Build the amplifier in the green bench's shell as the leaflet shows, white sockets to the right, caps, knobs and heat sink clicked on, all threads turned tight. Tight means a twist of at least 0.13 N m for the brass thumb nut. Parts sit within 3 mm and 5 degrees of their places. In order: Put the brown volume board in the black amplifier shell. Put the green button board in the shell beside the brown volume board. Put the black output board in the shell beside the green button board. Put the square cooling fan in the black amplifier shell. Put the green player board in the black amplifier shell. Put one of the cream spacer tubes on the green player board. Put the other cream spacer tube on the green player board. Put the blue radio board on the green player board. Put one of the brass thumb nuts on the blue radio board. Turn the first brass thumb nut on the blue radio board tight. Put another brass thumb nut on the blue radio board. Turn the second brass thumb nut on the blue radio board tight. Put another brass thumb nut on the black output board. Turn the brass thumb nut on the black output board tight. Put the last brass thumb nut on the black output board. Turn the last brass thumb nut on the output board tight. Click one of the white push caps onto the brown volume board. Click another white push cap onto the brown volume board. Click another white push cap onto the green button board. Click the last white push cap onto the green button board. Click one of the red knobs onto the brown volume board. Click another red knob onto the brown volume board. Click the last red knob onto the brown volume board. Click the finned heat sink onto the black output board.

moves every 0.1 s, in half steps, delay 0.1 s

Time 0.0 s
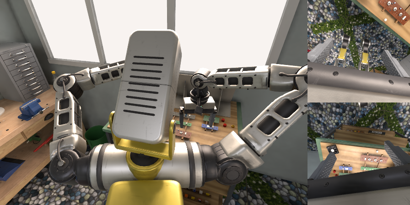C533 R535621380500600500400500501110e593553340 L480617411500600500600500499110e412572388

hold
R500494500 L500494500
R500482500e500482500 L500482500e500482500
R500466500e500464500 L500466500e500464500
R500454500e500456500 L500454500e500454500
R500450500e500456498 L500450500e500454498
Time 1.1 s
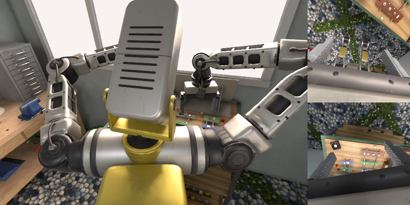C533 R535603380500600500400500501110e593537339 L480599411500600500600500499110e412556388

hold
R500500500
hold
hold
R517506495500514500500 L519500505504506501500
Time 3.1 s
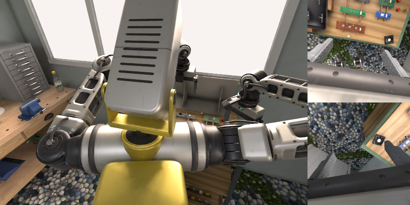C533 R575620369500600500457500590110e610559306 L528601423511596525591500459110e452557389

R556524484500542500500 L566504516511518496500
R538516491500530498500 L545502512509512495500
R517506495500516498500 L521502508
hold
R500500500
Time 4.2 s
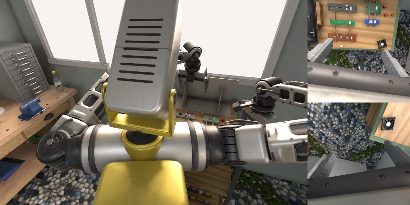C533 R586625366500600501484500599110e605553298 L540602427517594530586501449110e464560385

B500500536
R498500502 B500500547
B500500556
L498500502 B500500564
B500500570
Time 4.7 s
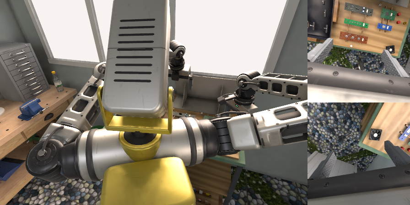C533 R575625382500600500467500595110e605553315 L520602434512594532593501464110e453560381

R500498502 B500500574
B500500577
R500500500 B500500578
B500500577
B500500573
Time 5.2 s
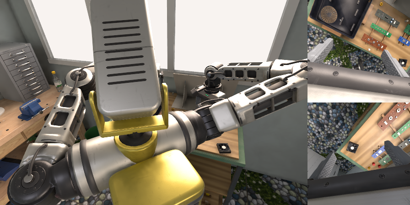C533 R551625404500600500442500582110e599553349 L483602439502594534600500492110e435560369

B500500568
B500500561
B500500552
B500500542
B500500531
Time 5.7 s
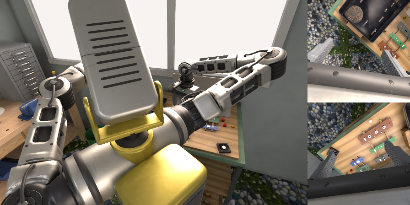C533 R527625417500600500425500566110e586553375 L454602435495594534599500515110e422560355

R502500498 L502500500 B500500520
hold
L504500501 B507500497
B518500487
B531499478
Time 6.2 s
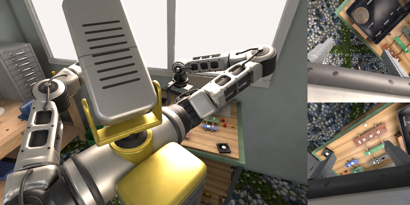C533 R522624419500600501422499563110e582553381 L448602434493594534598501519110e419560352

R499502504498500500500 B543499471
L500502502 B553499465
B559498460
L500500502 B562497457
B563497457
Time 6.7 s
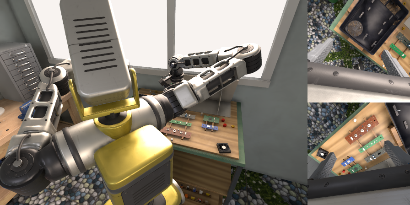C533 R519624435500600500431500572110e574553388 L448602459497594534600500507110e409560378

B561498458
B557498461
B550498466
B540499473
B528500480
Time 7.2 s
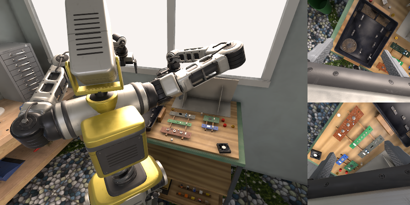C533 R519625453500600500442500581110e566553399 L451602488502594534600500492110e402560414

B515500489
R498498498 L499498496
hold
R500500498
hold
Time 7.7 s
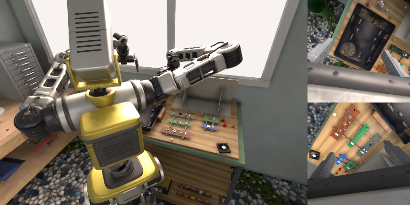C533 R519624456500600500444500583110e564553403 L452602492503594534599501489110e400560423

hold
hold
hold
R507492507500516502500 L483500483498496500500
R513484517497532506500 L464500463496494499500
R520476526497548508500 L443500443494490499500
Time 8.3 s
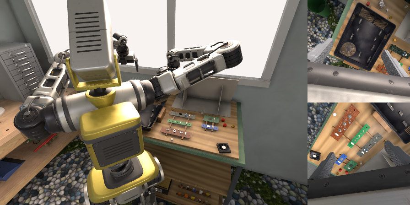C533 R519624457499600500448500585110e564553402 L451602491503594534600500490110e398560423

R525472533496562509500 L431500429490488500500
R528468537496568509500 L425500422490486500500
R530466538498570512500 L423500419490486500500
R530468536502570513500 L421500419488486500500
R528468535502570511500 L421500417488486500500
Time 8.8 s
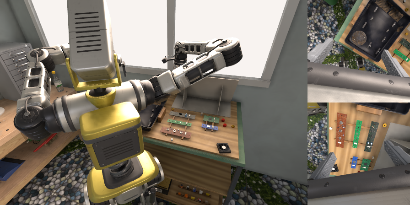C533 R526616466490599500502500600110e563551401 L433602473500596528600500501110e373555418

R528466537504570511500 L421500419490486500500
R530466538505570509500 L421500419488486500500
R530468538506570509500 L423500419488486500500e427496442
R528468537508570510500 L423500419488486498500e428498436
R530466538509570508500 L421500419488484498500e429504430
